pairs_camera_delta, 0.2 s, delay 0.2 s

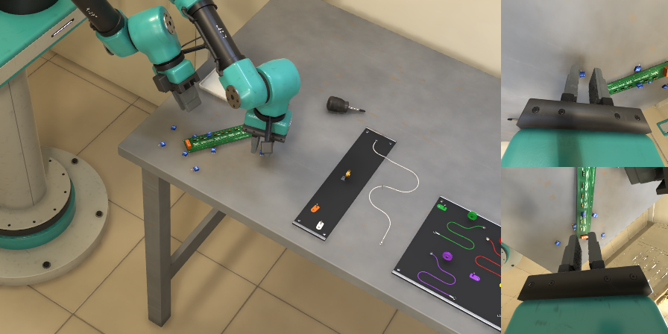R -136 -144 1860, 37 79 49, 57 22 -79, 15. L 26 -46 1858, -14 69 71, -96 -27 7, 20. Camera 1416, 7 -65 -75

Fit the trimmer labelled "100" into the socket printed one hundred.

R: position x=-8 y=-8 z=-2 rotation rx=-1.4 ry=+1.8 rz=-8.9 | L: position x=+0 y=+12 z=+12 rotation rx=+4.6 ry=-3.4 rz=-9.5
